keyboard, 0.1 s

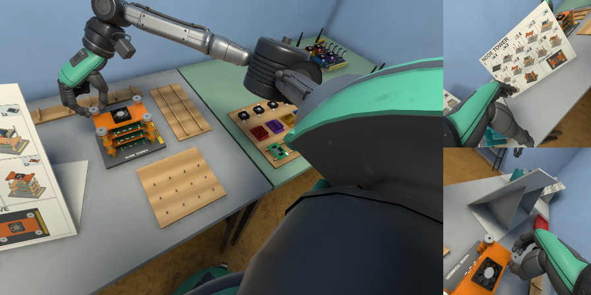R -274 365 390, -2 100 -1, -83 -2 -56, 19, tips 15 30 124, 23 64 125, 6 64 125, -10 40 66, -21 39 59. L -494 270 -116, 0 100 0, 29 0 -96, 96, tips 15 12 123, 21 -106 124, 4 -106 125, -13 -107 122, -28 -104 102. Base. Head -46 46. Camera 483, 7 78 62, 100 -9 0

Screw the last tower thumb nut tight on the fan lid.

R> x4 thumb -1 -7 2 index 1 1 1 middle 0 1 1 ring 0 0 1 little 0 0 1
